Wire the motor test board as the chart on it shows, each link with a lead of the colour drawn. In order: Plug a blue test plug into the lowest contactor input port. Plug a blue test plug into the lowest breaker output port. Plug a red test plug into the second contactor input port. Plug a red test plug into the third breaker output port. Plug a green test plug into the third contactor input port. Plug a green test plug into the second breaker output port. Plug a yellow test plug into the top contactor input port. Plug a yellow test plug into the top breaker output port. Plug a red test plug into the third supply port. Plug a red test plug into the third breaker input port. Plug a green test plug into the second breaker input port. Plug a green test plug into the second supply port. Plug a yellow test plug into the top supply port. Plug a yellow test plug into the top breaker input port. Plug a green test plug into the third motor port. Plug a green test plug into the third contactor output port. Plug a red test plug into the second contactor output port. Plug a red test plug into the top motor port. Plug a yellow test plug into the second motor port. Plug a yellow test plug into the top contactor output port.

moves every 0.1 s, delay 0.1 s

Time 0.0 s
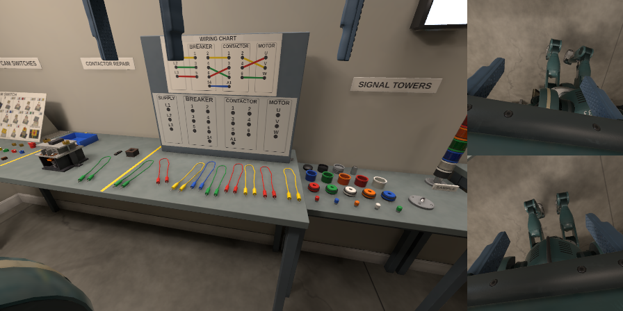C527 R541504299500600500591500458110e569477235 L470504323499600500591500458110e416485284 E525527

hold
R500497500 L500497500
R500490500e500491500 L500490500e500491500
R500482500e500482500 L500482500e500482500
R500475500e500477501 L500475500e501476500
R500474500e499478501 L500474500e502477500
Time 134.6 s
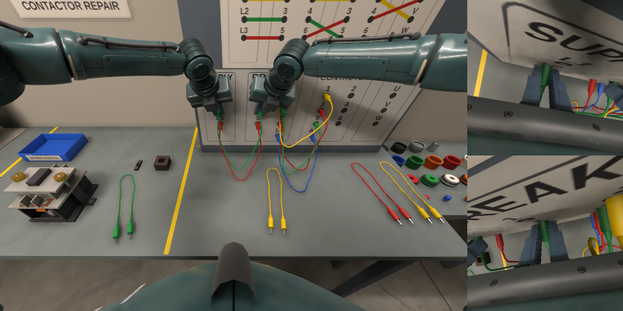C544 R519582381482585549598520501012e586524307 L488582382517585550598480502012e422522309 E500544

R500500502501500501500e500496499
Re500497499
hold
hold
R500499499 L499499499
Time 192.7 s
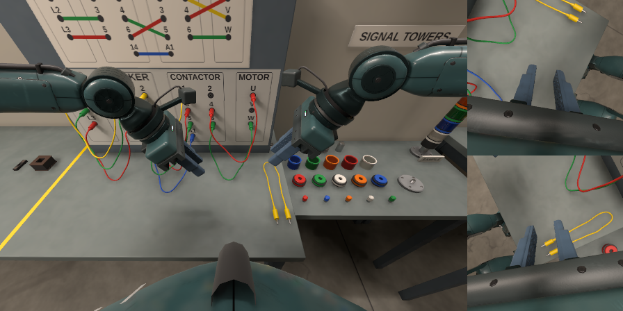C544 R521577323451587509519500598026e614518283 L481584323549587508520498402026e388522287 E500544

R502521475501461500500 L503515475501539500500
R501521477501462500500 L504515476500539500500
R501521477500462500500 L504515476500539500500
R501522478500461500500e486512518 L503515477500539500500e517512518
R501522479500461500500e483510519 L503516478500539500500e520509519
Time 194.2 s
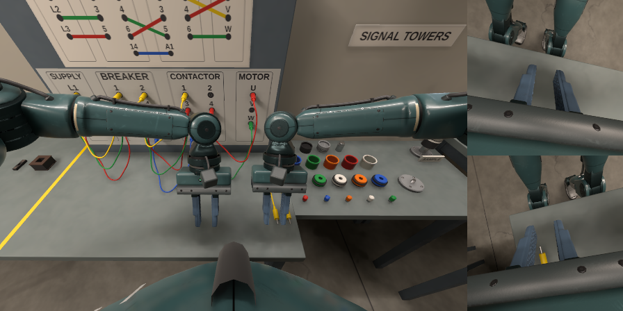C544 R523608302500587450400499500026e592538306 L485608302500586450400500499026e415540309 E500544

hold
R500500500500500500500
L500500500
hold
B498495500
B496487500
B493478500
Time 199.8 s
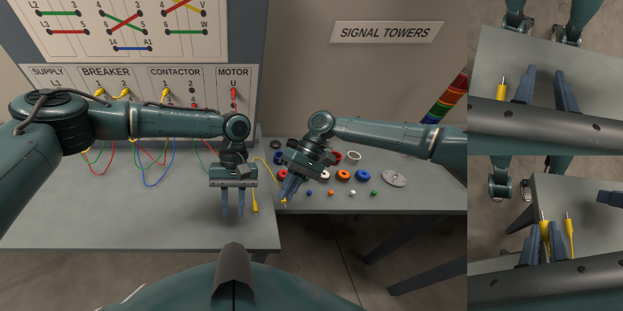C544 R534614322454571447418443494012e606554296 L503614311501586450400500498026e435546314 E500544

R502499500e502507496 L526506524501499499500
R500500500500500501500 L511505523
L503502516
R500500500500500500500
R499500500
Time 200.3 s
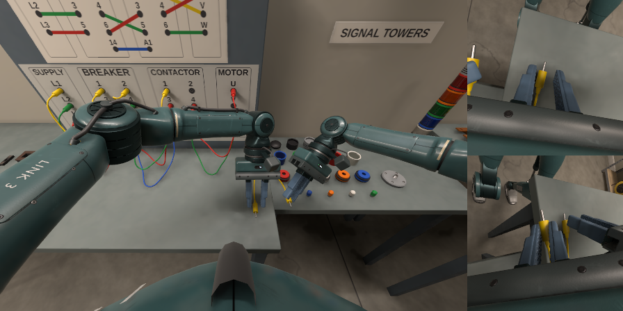C544 R536614322446564446426433494012e608558293 L515618321502586450400500496026e451551313 E500544

hold
hold
hold
L500505502500502500500
L501511503500504500500
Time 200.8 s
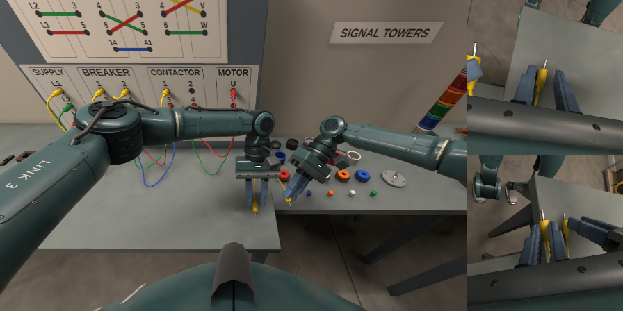C544 R536614323446564446426433494012e608558293 L515618321502587450400500496026e451551313 E500544

L501516503
L501517502500502500500
L500513501
L500509500
hold
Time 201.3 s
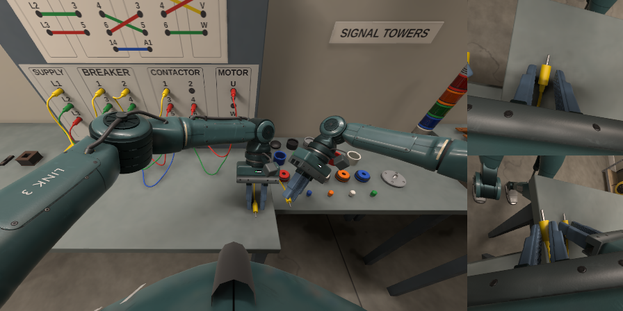C544 R536614322446565446426433494012e608558293 L515625322500586450400500501026e454555312 E500544

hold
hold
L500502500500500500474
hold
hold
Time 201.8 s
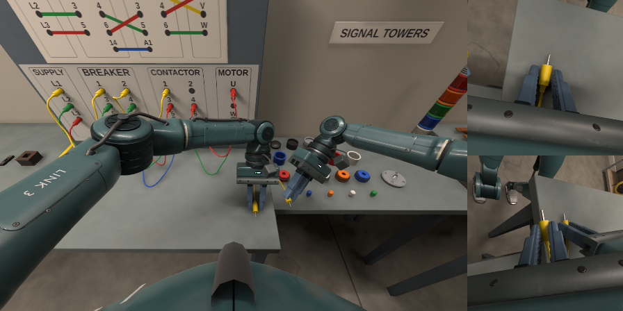C544 R536614323446565446426433494012e608558293 L515625322500587450400501501016e455556312 E500544

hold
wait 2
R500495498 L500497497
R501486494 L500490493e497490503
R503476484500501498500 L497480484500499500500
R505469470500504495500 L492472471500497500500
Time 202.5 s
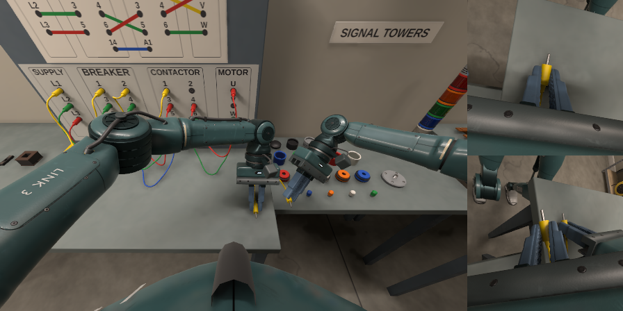C544 R536611321446565446426433494012e609557292 L515624321500587450400500501012e454554312 E500544

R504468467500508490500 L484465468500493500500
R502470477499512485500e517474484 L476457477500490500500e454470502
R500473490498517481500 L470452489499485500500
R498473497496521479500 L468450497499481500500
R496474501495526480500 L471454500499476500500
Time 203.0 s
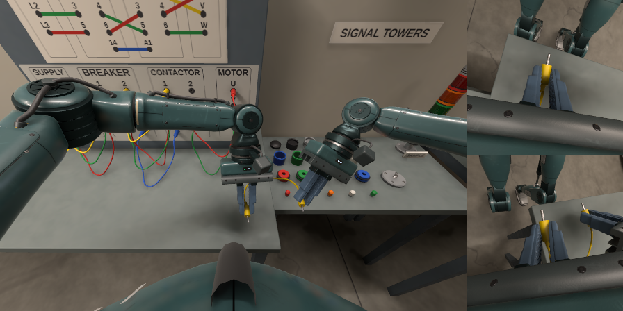C544 R538596310452575455414450508012e619545284 L506605310507587451401500487012e433541313 E500544

R494476503494531483500 L475460503499471500500e453476484
R492479506493535486500 L480468505499466500500e456478481
R491481507492537489500 L484474508500463500500e459482479
R490483508491538491500 L487480509500463500500e463486478
R490484509491538493500 L489483510500462500500e466486477
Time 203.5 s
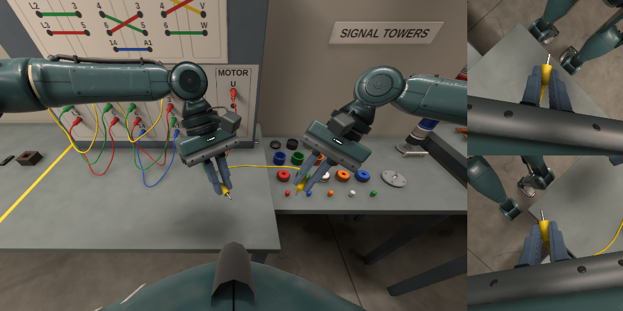C544 R535585311456585471422479560012e619536282 L494585311531587461422500438012e408530305 E500544

R490485511491539495500 L489484511500462500500e471486477
R489487512491538496500 L488485513500462500500e475485477
R488489514491538497500 L487486515500462500500e478485477
R487489515490538498500 L486487517500462500500e481483477
R486490516490539500500 L485487518500462500500
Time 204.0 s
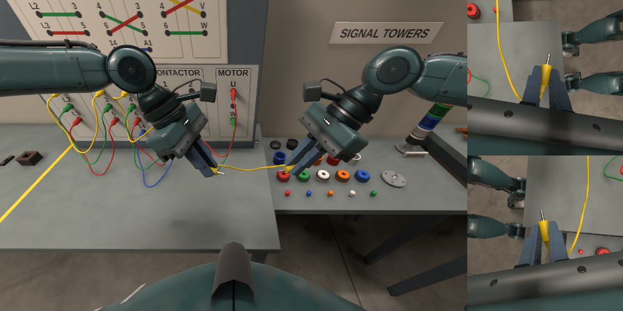C544 R529577317451587491477498597012e619530281 L488577317549587489479500402012e394522293 E500544

R486490518490539501500 L484487519500461500500
R486492519490538503500e491484505 L482488520501462500500
R485493520491538504500 L481488522501462500500
R484494521491538505500 L481488523500462500500e501480488
R484495523491537507500 L481488524500462500500e506478491
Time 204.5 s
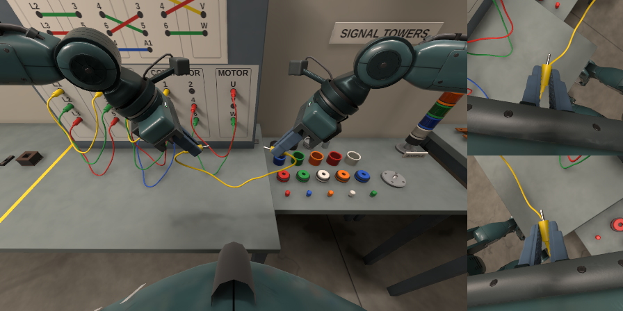C544 R521573327449585511544515589012e615522284 L479571328545587523545501411012e388514283 E500544

R485496526491537509500 L482488526500462500500
R486498527491536511500 L483488528501464500500
R487500530491534514500e487492509 L485488531501466500500
R488503535492532518500e489497509 L487487535500467500500
R490507539493529522500e493506510 L491487539500471500500
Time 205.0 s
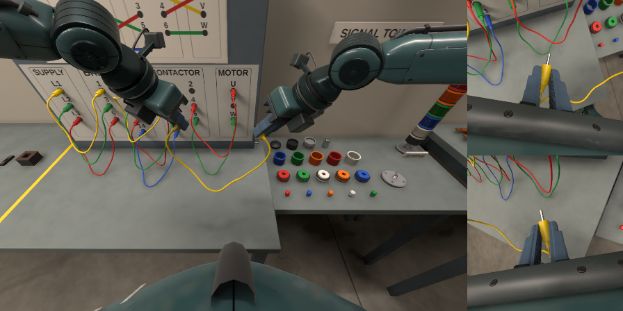C544 R514571340449580531583537542012e608516289 L470565341522587545590500456012e394504282 E500544

R493511542494525524500e496516511 L494488542501475500500
R494513547496520524500e494521514 L497494544501480500500
R492513552498515520500e487523519 L500503546501485500500
R487513550499510514500e480520522 L501511544501490500500
R479512540500505507500 L502519537
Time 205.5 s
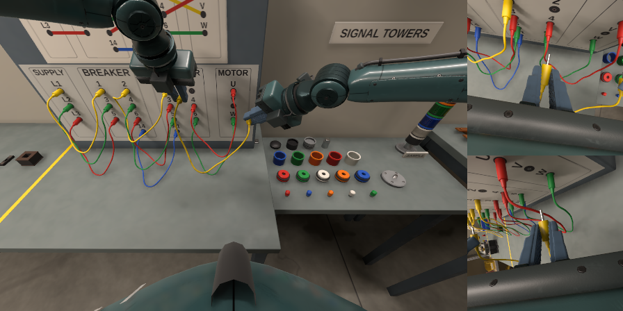C544 R508576363436561547571570504012e603523296 L467561363502587550600500496012e408500291 E500544

R476508525 L501519526
R480505512 L501514516
R488502504 L501506508
R495501500 L501502502500500500500
hold
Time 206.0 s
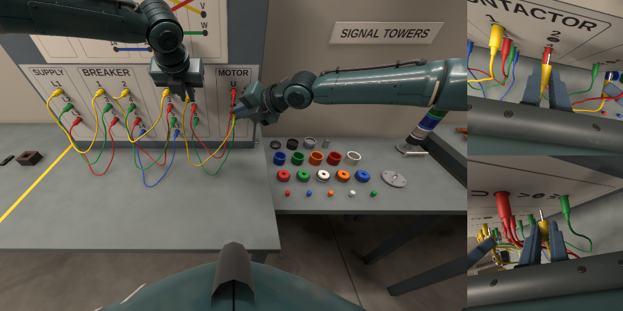C544 R499580375435557550567575501012e593528304 L468568376499586550600500500012e415505298 E500544

hold
R500500500
R500500503 L500500503
R500501507499500500500 L501500507499500500500
R500501510 L501501509
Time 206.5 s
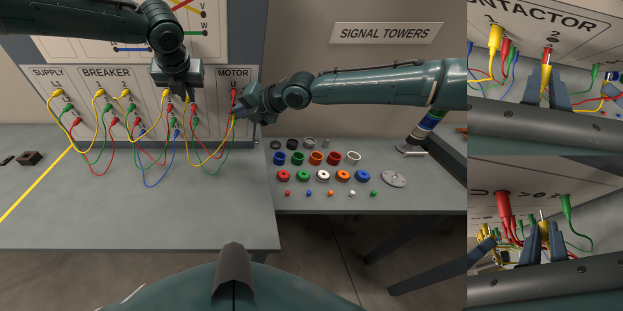C544 R499581375435557550567575501012e592528304 L468568376499586550600500500012e415506298 E500544

R501501510 L501501510e508501504
R501500510 L500500510
R501500511500501500500 L500499511
R500500512 L500500511
R500501513 L500500513
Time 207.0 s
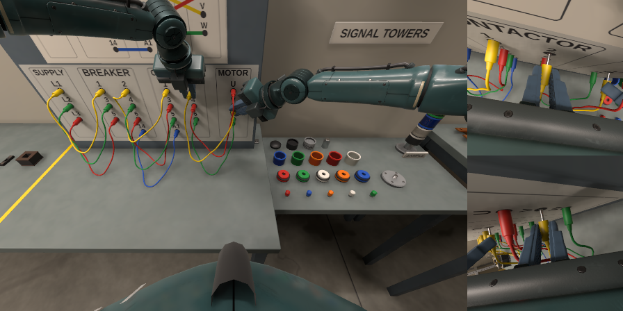C544 R499581380435558549567575500013e590532306 L468569381499587549600500500012e418507301 E500544

R501500514501501500500 L500500514501499500500
R501500516502502500500 L500500515503499500500
R501500516502503500500 L500500515504500500500
hold
hold
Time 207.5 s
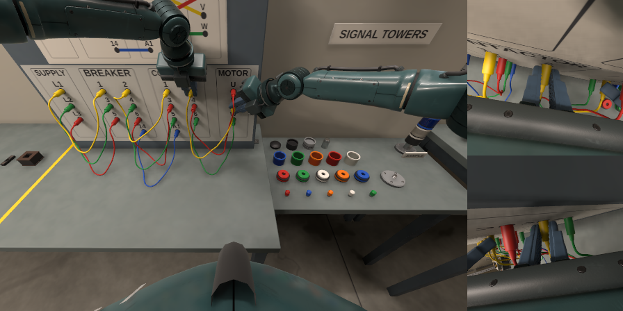C544 R498581385436558550567574500012e588535308 L468569386499587549600501501012e421510304 E500544

R501500507501501501500 L500500507502500499500
R501500502500500501510e501495499 L500500502501500499514
R501500502500500500509e501496499
Re499496500 L500500502501500500500
R499500500
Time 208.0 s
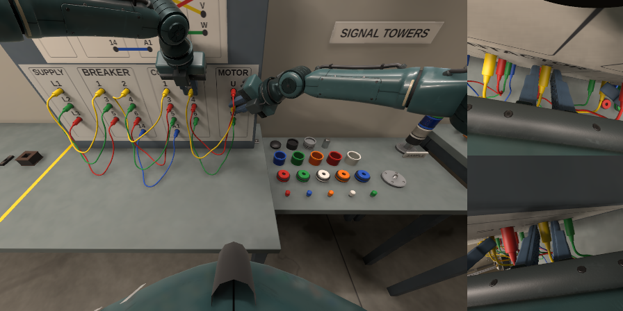C544 R499581384435559549567574499021e589534307 L468569385499587549600500501022e420509302 E500544

R500499499 L500499498
R504495493500500499500 L500493493
R510489484500499497500 L499485484500501500500
R515483469500498491500 L497479470500503500500e483482482
R516480456501496485500 L495480457500505500500e474479475
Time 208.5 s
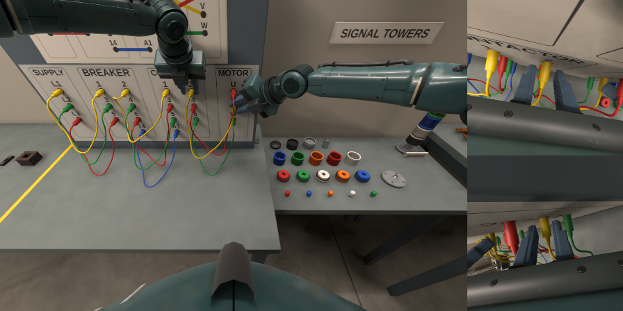C544 R501579381436560549568573500021e591531305 L468566382499587549600500501026e418507300 E500544

R514482448501494480500 L492485449500506500500e468483471
R513488446501492477500 L490491446500507500500e465489470
R513498447502491474500 L488500447499508500500e463496470
R515505449503491473528 L486507449499509500523e463502471
R517514451503491473500 L483517452499509500500e463510473
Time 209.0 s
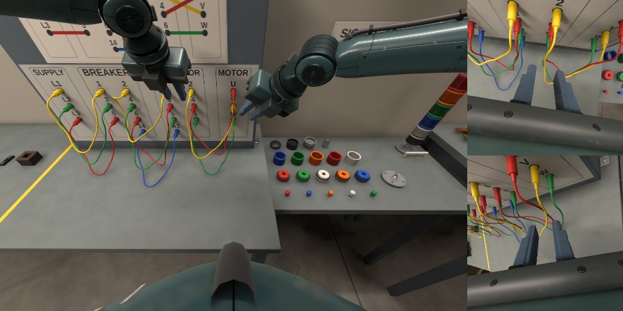C544 R508572356455577545589545511021e597512295 L464559357505587550599500489026e402500286 E500544

R519521454504491474500 L481526455499509500500e464516474
R519529463504492479500 L482538464499508499500e465530483
R518536471503493484500 L484549471499508499500e468540491
R515539480501494490500 L486556480499507500500e474545497
R514540485501494494500e505520510 L488557485500506500500e480545498
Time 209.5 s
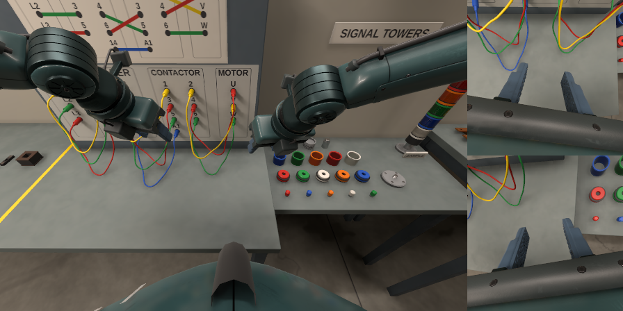C544 R518583336481586547596506526049e594503292 L455575337513587548597499474049e384511276 E500544

R512535489501495497500e512530510 L490551490500505500500e485540498
R509529493500496498500e514531509 L492542493500504500500
R506520496e511525506 L494530496
R504512498e507517503 L497519498500501500500e497513499
R502506499500499500500e504509501 L499509499
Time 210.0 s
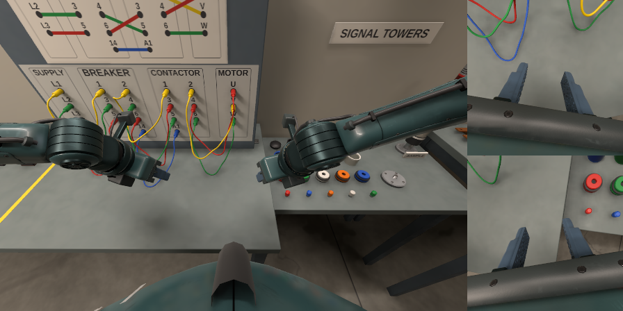C544 R523600330483587547594500534049e598516296 L450599331517587547594500467049e377529274 E500544

Re502503500
hold
hold
hold
hold
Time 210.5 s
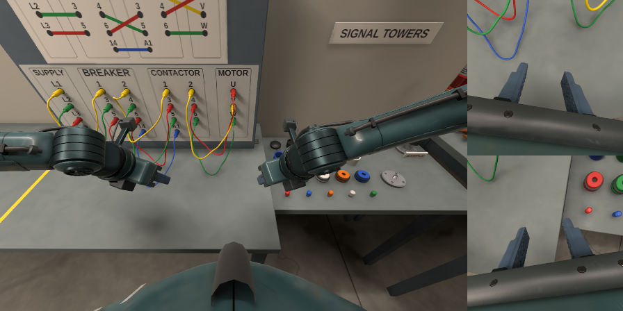C544 R524601330483587547594500535049e599518297 L450601331517587547594500466049e376531275 E500544

hold
hold
hold
hold
hold
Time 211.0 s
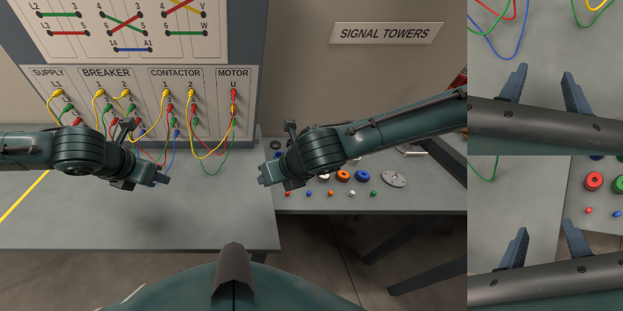C544 R524601330483587546594500535049e599518297 L450601331517587547594500466049e376531275 E500544

done
